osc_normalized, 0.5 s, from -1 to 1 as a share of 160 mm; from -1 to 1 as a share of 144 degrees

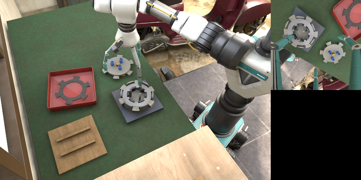R 409 -377 131, 0 1 -100, -26 -97 -1, 167, tips 0 -90 199, 78 45 199, -78 45 199. Camera 817 47 787, -43 -40 -81, -70 72 2

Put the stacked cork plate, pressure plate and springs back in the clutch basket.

[-0.042, -0.105, 0.000, 0.001, -0.002, -0.025, -0.91, 0.000, 0.000, 0.000, 0.000, 0.000, 0.000, 0.000, 0.000, 0.000]
